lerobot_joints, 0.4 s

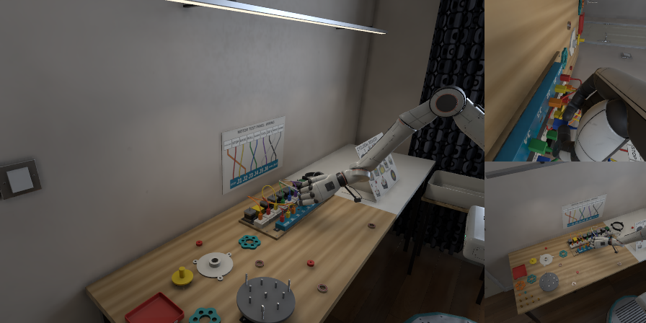R joints -2 45 103 -42 -51 -24, 798 150 82, 83 -1 -55, 5 100 5, 1, tips 24 50 155, 26 81 157, 9 64 89, -14 61 79, -31 59 72. Torso joints 536. Base. Camera 273 1262 717, 57 -74 -35, -79 -61 1
{"j1.pos": -2.0, "j2.pos": 45.2, "j3.pos": 103.0, "j4.pos": -42.1, "j5.pos": -50.6, "j6.pos": -24.4, "grip.pos": 1, "thumb_x.pos": 24.3, "thumb_y.pos": 49.9, "thumb_z.pos": 154.8, "index_x.pos": 25.6, "index_y.pos": 81.2, "index_z.pos": 156.9, "middle_x.pos": 9.3, "middle_y.pos": 64.1, "middle_z.pos": 88.9, "ring_x.pos": -14.1, "ring_y.pos": 61.0, "ring_z.pos": 79.4, "little_x.pos": -31.1, "little_y.pos": 59.4, "little_z.pos": 72.0, "t1.pos": 535.7, "forward.pos": 0.0, "left.pos": 0.0, "turn_left.pos": 0.0}

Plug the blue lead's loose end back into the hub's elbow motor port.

{"j1.pos": -3.7, "j2.pos": 45.4, "j3.pos": 103.9, "j4.pos": -36.3, "j5.pos": -48.5, "j6.pos": -30.7, "grip.pos": 0, "thumb_x.pos": 24.7, "thumb_y.pos": 56.0, "thumb_z.pos": 152.0, "index_x.pos": 26.6, "index_y.pos": 75.1, "index_z.pos": 153.9, "middle_x.pos": 9.3, "middle_y.pos": 64.1, "middle_z.pos": 89.4, "ring_x.pos": -14.7, "ring_y.pos": 60.6, "ring_z.pos": 79.7, "little_x.pos": -30.5, "little_y.pos": 59.4, "little_z.pos": 72.0, "t1.pos": 535.7, "forward.pos": 0.1, "left.pos": -0.1, "turn_left.pos": 0.0}
